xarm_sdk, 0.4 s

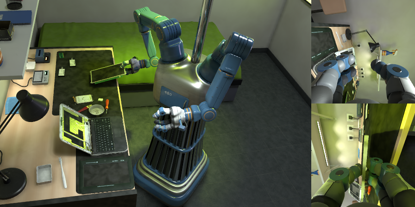R 38 -478 98, 69 -69 -22, -16 15 -98, 0, tips 0 -9 114, 15 12 116, -15 12 117. L 537 114 370, 66 -73 -20, 12 -16 98, 30, tips 0 27 116, 15 -26 117, -16 -25 117. Camera 1386 570 1324, -65 -37 -67, -56 82 9
right.set_servo_cartesian([38.1, -477.7, 98.4, -102.7, -0.5, -135.1])
right.set_gripper_position(0)
right.move_thumb(0.0, -9.3, 114.0)
right.move_index(15.3, 11.9, 116.3)
right.move_middle(-14.8, 12.0, 117.1)
left.set_servo_cartesian([537.1, 114.5, 370.1, 101.6, -1.3, 42.0])
left.set_gripper_position(222)
left.move_thumb(0.0, 27.0, 116.1)
left.move_index(15.2, -25.7, 117.5)
left.move_middle(-15.6, -25.5, 117.0)

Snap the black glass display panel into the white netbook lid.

right.set_servo_cartesian([38.4, -477.4, 100.3, -102.3, -0.4, -135.0])
right.move_thumb(0.0, 9.7, 97.0)
right.move_index(15.3, -6.6, 102.7)
right.move_middle(-14.8, -6.0, 104.1)
left.set_servo_cartesian([537.1, 114.5, 370.0, 101.6, -1.2, 42.0])
left.set_gripper_position(223)
left.move_thumb(0.0, 27.5, 116.1)
left.move_index(15.2, -25.5, 117.4)
left.move_middle(-15.6, -25.2, 116.9)
